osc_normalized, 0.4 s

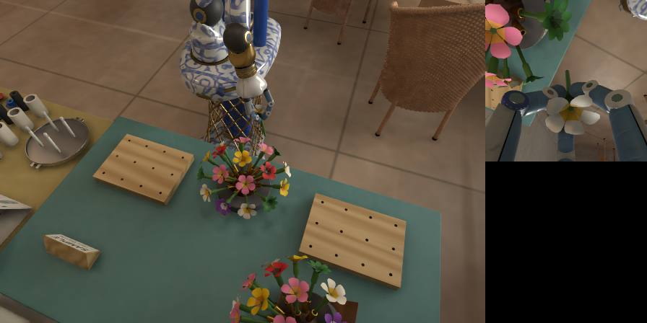R 319 279 179, 10 30 -95, -99 11 -7, 7, tips 0 -9 145, 12 6 146, -12 6 146. Base. Camera 967 478 867, -55 -22 -81, -35 94 -1

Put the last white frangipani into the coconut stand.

[0.014, 0.131, -0.141, -0.115, -0.424, 0.025, 1.00, 0.000, 0.000, 0.000, 0.000, 0.000, 0.000, 0.000, 0.000, 0.000, 0.000, 0.000, 0.000]
